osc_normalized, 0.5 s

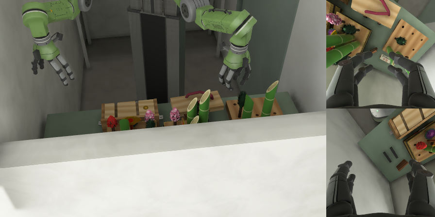R 564 -153 304, 0 0 -100, 14 99 0, 126, tips 18 -74 147, 18 74 147, -18 74 147, -18 -74 147. L 353 496 269, 0 -1 -100, -82 58 -1, 36, tips 19 26 147, 18 -26 147, -18 -26 147, -18 26 147. Base. Camera 1433 644 1188, -66 -27 -70, -35 94 -3

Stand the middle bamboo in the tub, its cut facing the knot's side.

[0.000, 0.003, 0.000, 0.000, 0.000, 0.000, -1.00, 0.000, 0.000, 0.000, 0.000, 0.000, 0.000, 0.000, 0.000, 0.000, 0.000, 0.000, 0.000, -0.132, 0.375, -0.176, -0.006, 0.002, 0.157, 0.43, 0.000, 0.000, 0.000, 0.000, 0.000, 0.000, 0.000, 0.000, 0.000, 0.000, 0.000, 0.000, 0.000, 0.000, 0.000]
